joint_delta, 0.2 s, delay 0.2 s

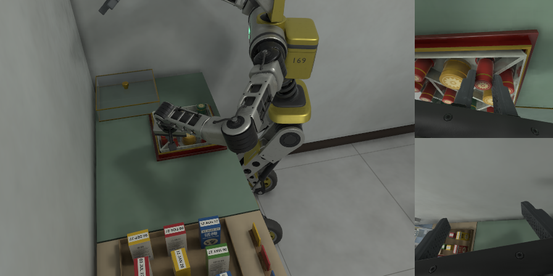R joints 112 4 -74 60 94 -56 41, 570 139 1270, 51 70 -50, 52 -71 -47, 110. L joints 67 74 -86 112 100 -62 -60, 372 257 829, 0 -42 -91, 100 0 0, 25. Torso joints 375. Base. Camera 175 1198 1720, 6 -73 -68, -100 -7 0

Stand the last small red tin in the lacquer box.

L496495497499493500506475 B500500500
